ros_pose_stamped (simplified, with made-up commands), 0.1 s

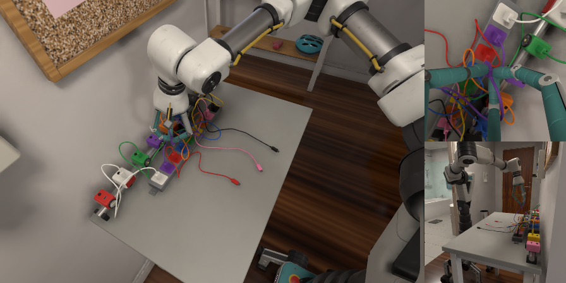R 610 -109 161, 24 2 -97, 97 -2 24, 3, tips 0 -17 198, 3 0 200, -5 0 200. Base. Camera 277 201 681, 32 -53 -79, -88 -47 -4
pose: {position: {x: 0.6102, y: -0.1087, z: 0.1614}, orientation: {x: 0.708, y: 0.695, z: 0.094, w: 0.076}}
gripper: {position: 0.0034}
thumb: {thumb_x: 0.0000, thumb_y: -0.0167, thumb_z: 0.1982}
index: {index_x: 0.0030, index_y: -0.0003, index_z: 0.2000}
middle: {middle_x: -0.0045, middle_y: 0.0004, middle_z: 0.1998}
base: {forward: 0.0000, left: 0.0000, turn_left: 0.000}

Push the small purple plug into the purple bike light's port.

pose: {position: {x: 0.6530, y: -0.1350, z: 0.1655}, orientation: {x: 0.709, y: 0.697, z: 0.083, w: 0.076}}
gripper: {position: 0.0182}
thumb: {thumb_x: 0.0000, thumb_y: -0.0023, thumb_z: 0.1933}
index: {index_x: -0.0205, index_y: -0.0118, index_z: 0.1875}
middle: {middle_x: 0.0180, middle_y: -0.0106, middle_z: 0.1883}
base: {forward: -0.0001, left: 0.0000, turn_left: 0.000}
